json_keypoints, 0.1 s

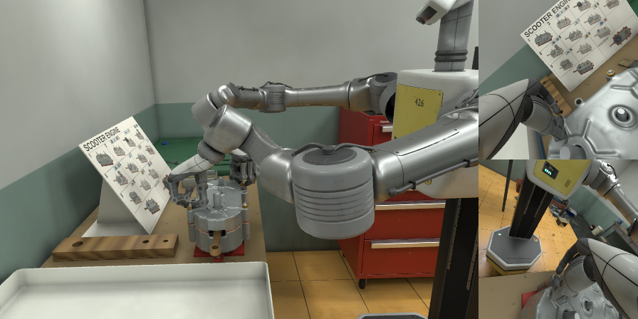R 555 -73 892, 1 0 -100, -79 62 0, 3, tips 17 37 122, 19 64 124, 7 47 80, -11 43 71. L 684 73 893, -1 0 -100, -99 14 0, 1, tips 18 -39 123, 19 -65 124, 7 -47 80, -11 -43 71. Base. Camera 546 822 1243, 2 -96 -30, -100 -1 -4
{"right": {"points": [553.8, -73.5, 1012.2, 563.4, -80.1, 892.2, 545.7, -66.2, 892.1], "thumb": [17.4, 36.8, 121.9], "index": [19.0, 64.4, 124.0], "middle": [6.7, 46.7, 80.3], "ring": [-10.7, 43.1, 71.4]}, "left": {"points": [684.3, 73.7, 1013.4, 673.5, 74.7, 893.5, 694.0, 71.8, 893.4], "thumb": [17.7, -39.1, 122.7], "index": [18.7, -64.8, 123.9], "middle": [7.1, -47.4, 80.1], "ring": [-10.6, -43.5, 71.3]}, "base": [0.0, 0.0, 0.000]}

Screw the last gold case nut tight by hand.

{"right": {"points": [554.4, -71.5, 1014.3, 563.8, -74.8, 894.3, 544.8, -68.6, 894.3], "thumb": [17.4, 35.8, 122.0], "index": [19.0, 59.5, 124.0], "middle": [6.7, 46.8, 80.6], "ring": [-10.7, 43.0, 71.7]}, "left": {"points": [684.3, 73.9, 1013.4, 674.6, 76.8, 893.4, 694.0, 71.5, 893.4], "thumb": [17.7, -43.1, 120.7], "index": [19.7, -57.8, 121.9], "middle": [7.1, -47.4, 79.1], "ring": [-10.6, -43.5, 70.3]}}
